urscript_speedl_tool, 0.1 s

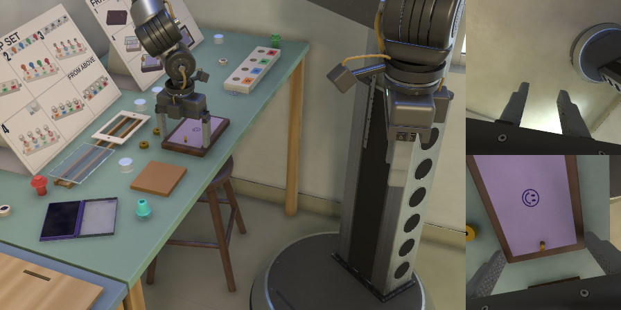R -139 744 1149, 0 100 0, 92 0 -39, 108. L 202 430 585, 0 100 0, 18 0 98, 40. Base. Camera 781, -1 57 82, 100 3 0

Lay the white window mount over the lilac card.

speedl(in_tool([-0.009, -0.112, -0.113, 0.00, 0.00, 0.00]), a=5) # right
rq_move(4) # right
speedl(in_tool([0.000, 0.000, 0.000, 0.00, 0.00, 0.00]), a=5) # left
rq_move(163) # left
set_base([0.000, 0.000, 0.00])
